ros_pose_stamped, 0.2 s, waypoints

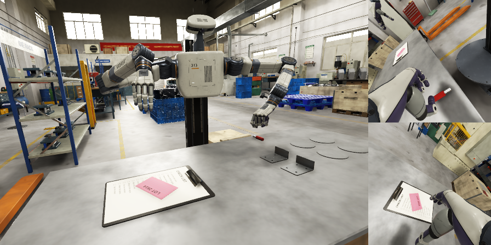R 539 -299 257, 0 0 -100, 100 0 0, 96, tips 15 -12 123, 21 106 124, 4 106 125, -13 107 122, -28 104 102. L 319 272 64, 0 0 -100, -22 98 0, 14, tips 17 -27 107, 17 -67 108, 6 -44 75, -10 -40 66, -22 -39 59. Base. Camera 1259 -257 349, -97 12 -22, 13 99 -5
right_pose: {position: {x: 0.5394, y: -0.2986, z: 0.2570}, orientation: {x: 0.707, y: 0.707, z: 0.000, w: 0.000}}
right_gripper: {position: 0.0960}
right_thumb: {thumb_x: 0.0149, thumb_y: -0.0120, thumb_z: 0.1231}
right_index: {index_x: 0.0211, index_y: 0.1056, index_z: 0.1242}
right_middle: {middle_x: 0.0039, middle_y: 0.1063, middle_z: 0.1253}
right_ring: {ring_x: -0.0125, ring_y: 0.1067, ring_z: 0.1216}
right_little: {little_x: -0.0281, little_y: 0.1044, little_z: 0.1022}
left_pose: {position: {x: 0.3191, y: 0.2721, z: 0.0643}, orientation: {x: 0.111, y: -0.994, z: 0.000, w: 0.001}}
left_gripper: {position: 0.0138}
left_thumb: {thumb_x: 0.0170, thumb_y: -0.0266, thumb_z: 0.1067}
left_index: {index_x: 0.0173, index_y: -0.0673, index_z: 0.1079}
left_middle: {middle_x: 0.0062, middle_y: -0.0435, middle_z: 0.0746}
left_ring: {ring_x: -0.0100, ring_y: -0.0400, ring_z: 0.0665}
left_little: {little_x: -0.0217, little_y: -0.0386, little_z: 0.0594}
base: {forward: 0.0000, left: 0.0000, turn_left: 0.000}

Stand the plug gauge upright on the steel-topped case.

left_pose: {position: {x: 0.3067, y: 0.2683, z: 0.0548}, orientation: {x: 0.111, y: -0.994, z: 0.000, w: 0.001}}
left_gripper: {position: 0.0143}
left_thumb: {thumb_x: 0.0172, thumb_y: -0.0258, thumb_z: 0.1061}
left_index: {index_x: 0.0173, index_y: -0.0672, index_z: 0.1081}
left_middle: {middle_x: 0.0061, middle_y: -0.0439, middle_z: 0.0742}
left_ring: {ring_x: -0.0101, ring_y: -0.0399, ring_z: 0.0672}
left_little: {little_x: -0.0214, little_y: -0.0386, little_z: 0.0596}
